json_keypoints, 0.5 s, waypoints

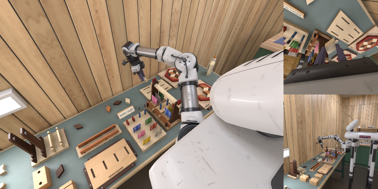R 791 -172 218, -22 -26 -94, 74 -67 1, 33. Base. Camera 185 235 809, 58 -38 -72, -57 -82 -4
{"arm": {"points": [818.0, -141.7, 331.0, 771.9, -154.5, 217.8, 810.8, -190.1, 218.3]}, "base": [0.0, 0.0, 0.000]}

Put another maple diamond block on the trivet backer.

{"arm": {"points": [775.6, -264.3, 396.0, 741.6, -295.1, 283.1, 781.7, -310.2, 283.2]}, "base": [0.0, -0.2, 0.000]}
